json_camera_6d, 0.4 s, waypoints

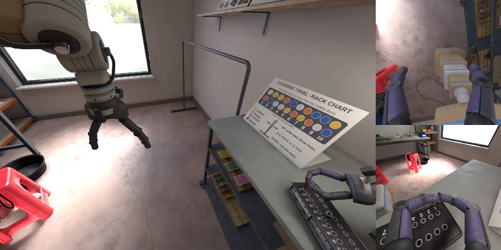R 394 184 461, -80 2 60, 51 -51 69, 0, tips 0 -7 127, 0 8 132. L -191 57 391, 0 81 59, 100 -2 3, 126, tips 0 75 146, 0 -74 147. Base. Head -2 36. Camera 1335, 0 -81 -59
{"right": {"position": [0.394, 0.184, 0.461], "rotation": [-0.320, -0.857, -0.403, 0.506, -0.514, 0.693], "gripper": 0.000, "thumb": [0.000, -0.007, 0.127], "index": [0.000, 0.008, 0.132]}, "left": {"position": [-0.191, 0.057, 0.391], "rotation": [-0.032, -0.590, 0.807, 0.999, -0.019, 0.026], "gripper": 0.126, "thumb": [0.000, 0.075, 0.146], "index": [0.000, -0.074, 0.147]}, "base": [0.000, 0.000, 0.000], "head": [-0.032, 0.631]}

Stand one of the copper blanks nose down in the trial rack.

{"right": {"position": [0.413, 0.203, 0.467], "rotation": [-0.499, -0.830, -0.248, 0.507, -0.512, 0.693], "gripper": 0.000, "thumb": [0.000, -0.003, 0.127], "index": [0.000, -0.001, 0.126]}, "left": {"position": [-0.191, 0.057, 0.391], "rotation": [-0.032, -0.591, 0.806, 0.999, -0.019, 0.026], "gripper": 0.126, "thumb": [0.000, 0.075, 0.146], "index": [0.000, -0.074, 0.147]}, "base": [0.000, 0.000, 0.000], "head": [-0.032, 0.631]}
